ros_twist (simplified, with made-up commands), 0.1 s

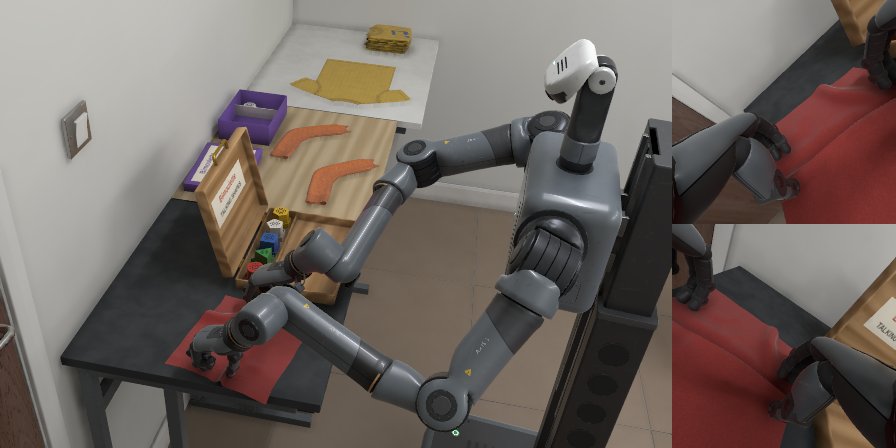R 607 143 17, 4 3 -100, 99 -13 3, 34, tips 17 21 123, 26 70 124, 6 72 124, -13 40 64. L 639 331 17, 3 -3 -100, -99 13 -3, 36, tips 16 -18 123, 26 -70 124, 6 -71 123, -13 -41 65. Base. Camera 180 1256 1102, 20 -79 -58, -96 -28 5

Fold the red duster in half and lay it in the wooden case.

right_twist: {linear: {x: 0.007, y: -0.001, z: -0.001}, angular: {x: 0.00, y: 0.00, z: 0.00}}
right_gripper: {position: 0.013}
right_thumb: {thumb_x: -0.001, thumb_y: 0.016, thumb_z: -0.006}
right_index: {index_x: -0.001, index_y: -0.009, index_z: -0.003}
right_middle: {middle_x: 0.000, middle_y: -0.013, middle_z: -0.002}
right_ring: {ring_x: 0.000, ring_y: 0.000, ring_z: -0.011}
left_twist: {linear: {x: 0.005, y: 0.000, z: -0.002}, angular: {x: 0.00, y: -0.03, z: 0.00}}
left_gripper: {position: 0.009}
left_thumb: {thumb_x: -0.003, thumb_y: -0.013, thumb_z: -0.002}
left_index: {index_x: 0.003, index_y: 0.011, index_z: -0.004}
left_middle: {middle_x: 0.000, middle_y: 0.011, middle_z: -0.002}
left_ring: {ring_x: 0.000, ring_y: -0.001, ring_z: -0.015}
cmd_vel: {linear: {x: 0.000, y: 0.000}, angular: {z: 0.00}}
